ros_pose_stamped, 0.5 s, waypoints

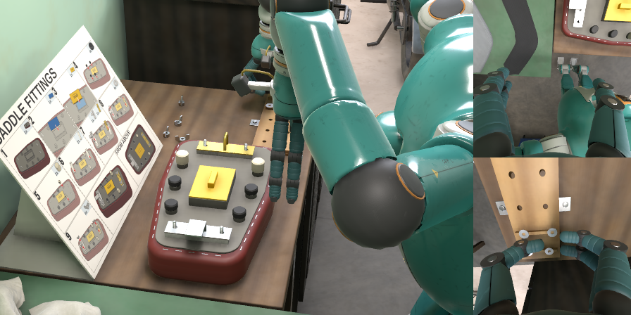R 407 -356 52, 1 -1 -100, 100 -1 1, 21, tips 0 -20 129, 12 18 130, -12 19 130. L 300 250 291, 0 0 -100, 0 -100 0, 126, tips 0 75 145, 12 -74 147, -12 -74 147. Base. Camera 219 1167 912, 14 -82 -56, -98 -18 1
right_pose: {position: {x: 0.4071, y: -0.3562, z: 0.0525}, orientation: {x: 0.710, y: 0.704, z: 0.000, w: 0.005}}
right_gripper: {position: 0.0215}
right_thumb: {thumb_x: 0.0000, thumb_y: -0.0200, thumb_z: 0.1293}
right_index: {index_x: 0.0115, index_y: 0.0185, index_z: 0.1302}
right_middle: {middle_x: -0.0115, middle_y: 0.0188, middle_z: 0.1305}
left_pose: {position: {x: 0.3004, y: 0.2499, z: 0.2909}, orientation: {x: 1.000, y: 0.001, z: 0.001, w: 0.001}}
left_gripper: {position: 0.1261}
left_thumb: {thumb_x: 0.0000, thumb_y: 0.0751, thumb_z: 0.1454}
left_index: {index_x: 0.0115, index_y: -0.0741, index_z: 0.1465}
left_middle: {middle_x: -0.0115, middle_y: -0.0741, middle_z: 0.1465}
base: {forward: 0.0000, left: 0.0000, turn_left: 0.000}

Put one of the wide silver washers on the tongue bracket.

right_pose: {position: {x: 0.4071, y: -0.3551, z: 0.0211}, orientation: {x: 0.713, y: 0.701, z: 0.000, w: 0.005}}
right_gripper: {position: 0.0217}
right_thumb: {thumb_x: 0.0000, thumb_y: -0.0197, thumb_z: 0.1299}
right_index: {index_x: 0.0115, index_y: 0.0187, index_z: 0.1301}
right_middle: {middle_x: -0.0115, middle_y: 0.0191, middle_z: 0.1299}
left_pose: {position: {x: 0.3007, y: 0.2498, z: 0.2908}, orientation: {x: 1.000, y: 0.000, z: 0.001, w: 0.001}}
base: {forward: 0.0002, left: -0.0001, turn_left: 0.000}
